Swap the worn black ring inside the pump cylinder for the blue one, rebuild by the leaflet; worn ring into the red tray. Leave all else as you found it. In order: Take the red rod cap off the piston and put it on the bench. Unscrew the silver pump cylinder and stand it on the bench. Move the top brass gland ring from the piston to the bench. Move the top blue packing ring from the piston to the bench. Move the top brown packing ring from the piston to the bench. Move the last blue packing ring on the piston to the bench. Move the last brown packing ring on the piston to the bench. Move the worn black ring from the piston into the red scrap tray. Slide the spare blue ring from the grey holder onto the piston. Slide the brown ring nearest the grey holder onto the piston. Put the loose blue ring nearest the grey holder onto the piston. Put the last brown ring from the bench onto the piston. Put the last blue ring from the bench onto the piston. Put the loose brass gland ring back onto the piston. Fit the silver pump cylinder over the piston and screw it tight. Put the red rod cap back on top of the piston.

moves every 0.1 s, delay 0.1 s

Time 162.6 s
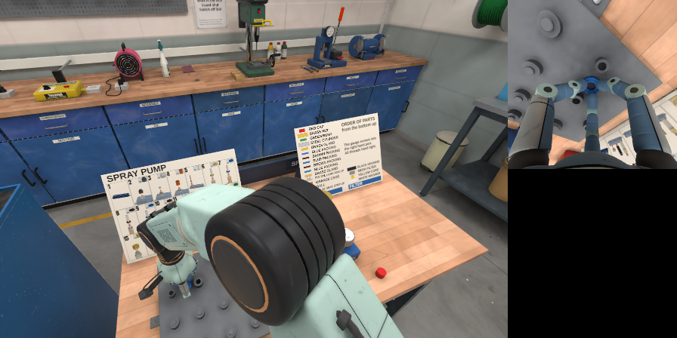C539 R452662324500600500454500589018t500482645i515509645m486508645e505546281

R500498500t500505498i493496497m507496497
R500496500t500506498i492495496m508495496
Rt500507497i491495495m509495495
hold
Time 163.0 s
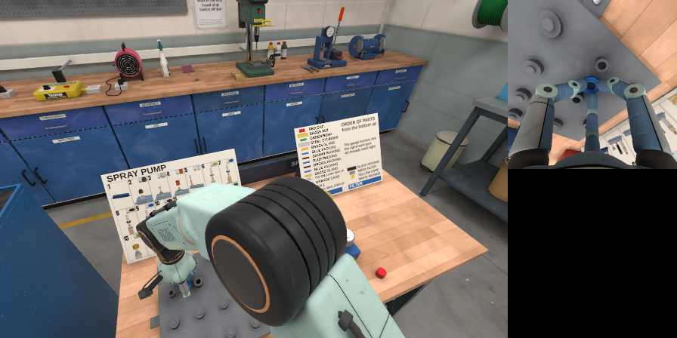C539 R452661324500600500454500589017t500482645i515508645m487507645e505545281

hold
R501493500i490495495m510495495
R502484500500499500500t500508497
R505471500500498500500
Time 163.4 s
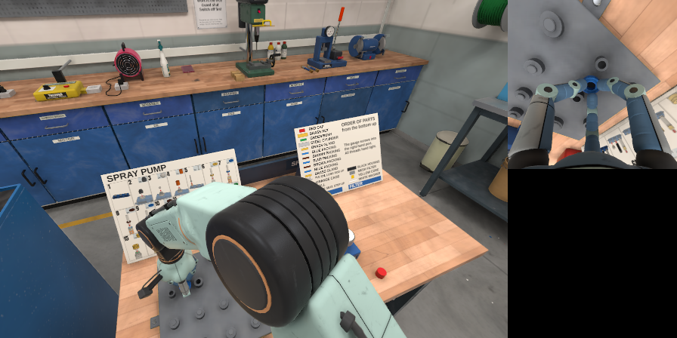C539 R452659324500600500453500588017t500482645i515508645m487507645e506543280

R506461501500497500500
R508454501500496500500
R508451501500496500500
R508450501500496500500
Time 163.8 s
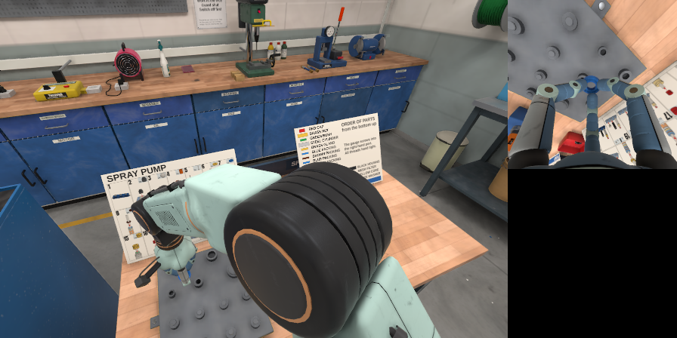C539 R455641324500600500449499586016t500483645i514508645m487507645e514534274

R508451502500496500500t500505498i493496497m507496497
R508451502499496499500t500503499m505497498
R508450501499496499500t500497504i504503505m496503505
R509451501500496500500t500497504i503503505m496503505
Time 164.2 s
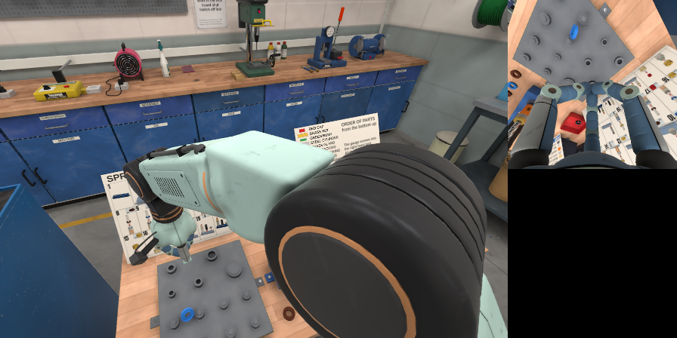C539 R459617325500600500443500582001t500490644i508504643m494503643e520528269

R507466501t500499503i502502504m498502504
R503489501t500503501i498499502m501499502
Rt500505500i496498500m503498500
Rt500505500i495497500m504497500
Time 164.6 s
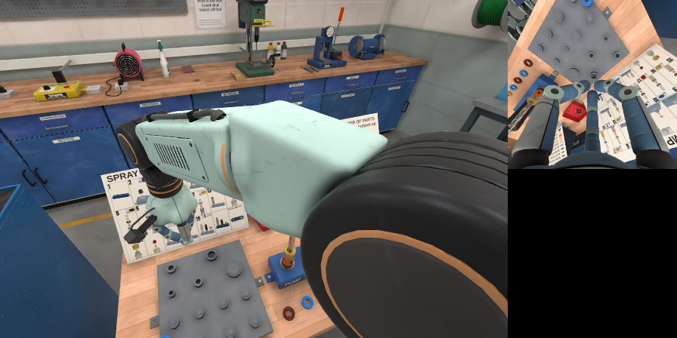C539 R461608326499600500441499581005t500489647i509506647m492505647e523525267

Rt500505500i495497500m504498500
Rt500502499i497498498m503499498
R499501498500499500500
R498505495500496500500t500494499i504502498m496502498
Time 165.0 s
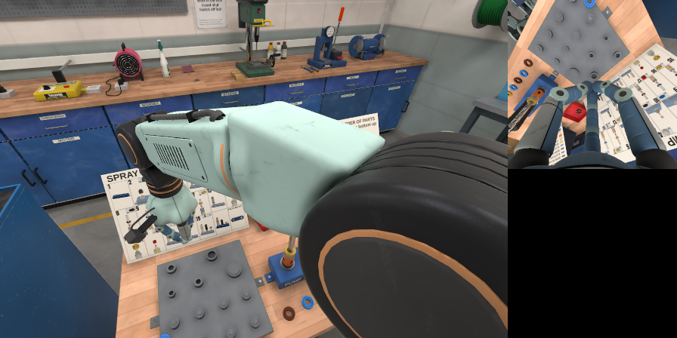C539 R461608325500600500441500581000t500492647i507504647m493504647e522525267

R496510489500492500500t500484500i513508500m487508500
R493516482500488500500t500481500i517510500m483510500
R490520477500485500500t500485500
R490521475500483500500
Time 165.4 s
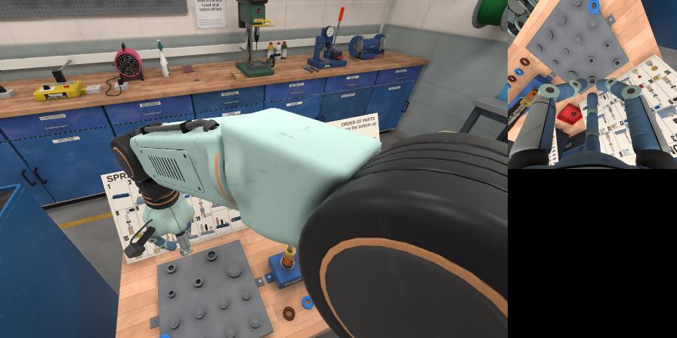C539 R458615318500600500428500569033t500474647i521512646m479512646e522525266

R490521475500482500500
R490522475500482500500
R490522475500483500500
R490522475500483500500
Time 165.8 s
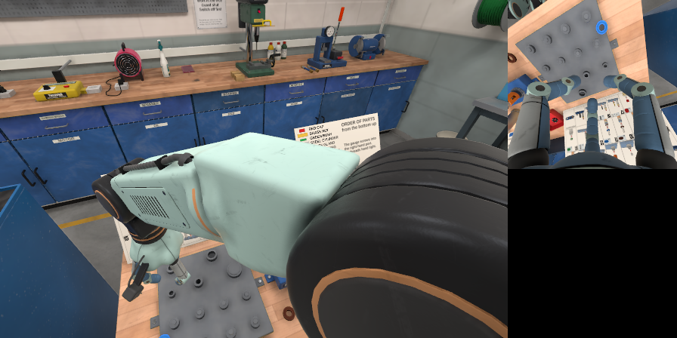C539 R454623308500600500414500550040t500471646i524514646m476514646e519525263

R490522475500483500500
R490522475500483500500
R490525475499483500500
R491531477499485500500
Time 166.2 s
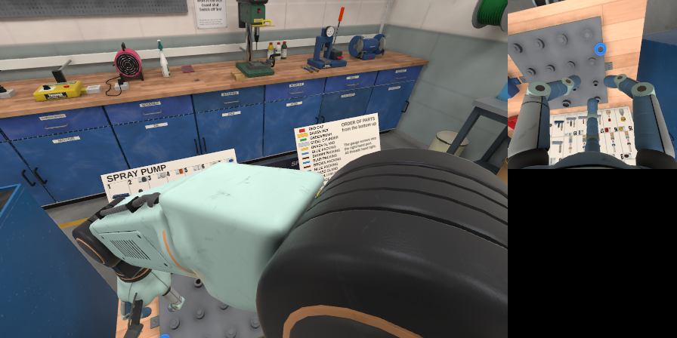C539 R450633297500600500403500526040t500471646i524514646m476514646e514526262

R493537481500487500500
R495541488500492500500
R497538494500496500500
R499527498
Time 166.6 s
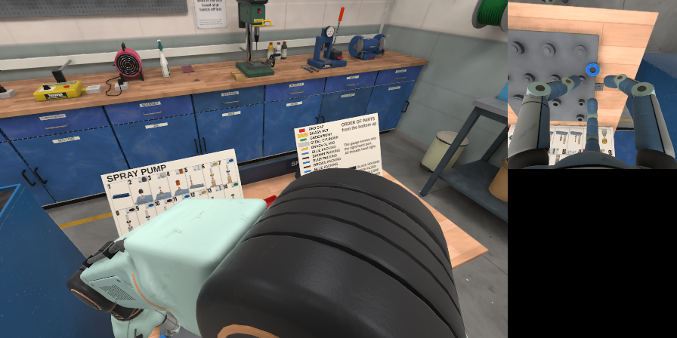C539 R447651290501600500400501510040t500471646i524514646m476514646e507532264

R500515500
R501506500
hold
R500500500
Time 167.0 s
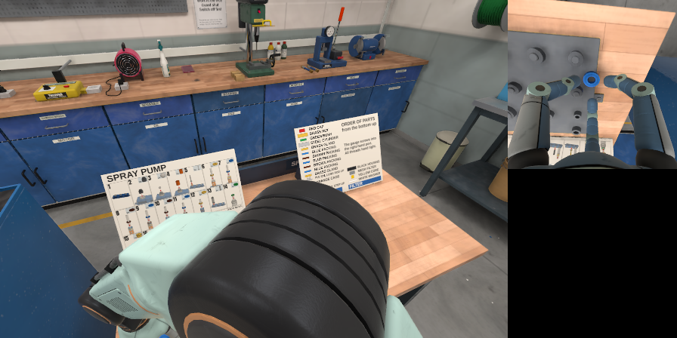C539 R447655290500600500400500509040t500471646i524514646m476514646e505533265

hold
hold
R500504501
R501509502
R501513502
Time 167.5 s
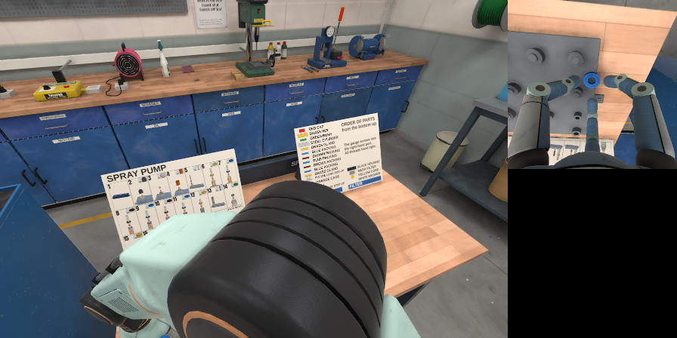C539 R447657290500600500400500509040t500471646i524514646m476514646e504534266

R501515502
R500513501
R500509500
hold
